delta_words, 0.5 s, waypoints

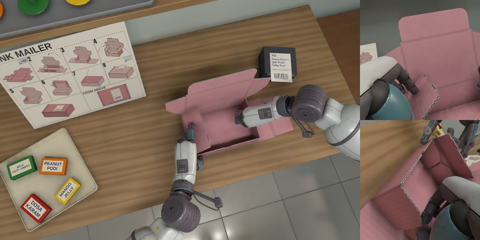R 256 976 307, -9 93 37, -97 1 -26, 0, tips 24 45 132, 28 64 134, 9 56 78. L 68 917 191, 29 79 54, 26 47 -84, 65, tips 21 1 153, 21 -115 154, 8 -54 93. Camera 1007, 2 96 28, 100 -2 0

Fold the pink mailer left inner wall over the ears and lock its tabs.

R right 1 down 10 away 1 tipaway 0 open 1t502513495i503487493m500500500 L right 10 down 11 away 11 tipnear 12 cw 13 tipleft 3 close 3t500497501i501500500m500500500
